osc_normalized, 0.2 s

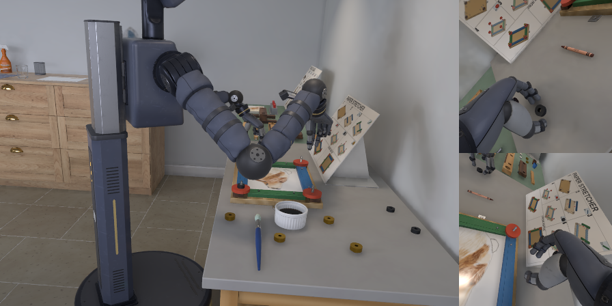R 511 -300 153, 0 0 -100, 82 57 0, 34, tips 15 22 125, 23 71 126, 6 72 125, -10 40 66, -22 39 59. L 568 181 19, 0 0 -100, -71 71 0, 38, tips 15 -20 124, 24 -73 125, 6 -73 125, -10 -40 66, -22 -39 59. Base. Camera -295 -1254 501, 44 85 -31, 89 -45 4

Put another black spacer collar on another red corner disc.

[0.000, 0.000, 0.000, 0.000, 0.000, 0.000, 0.29, 0.000, 0.000, 0.000, 0.000, 0.000, 0.000, 0.000, 0.000, 0.000, 0.000, 0.000, 0.000, 0.000, 0.000, 0.000, 0.002, 0.000, -0.024, 0.001, -0.012, 0.000, 0.21, 0.000, 0.000, 0.000, 0.000, 0.000, 0.000, 0.000, 0.000, 0.000, 0.000, 0.000, 0.000, 0.000, 0.000, 0.000, 0.000, 0.000, 0.000]
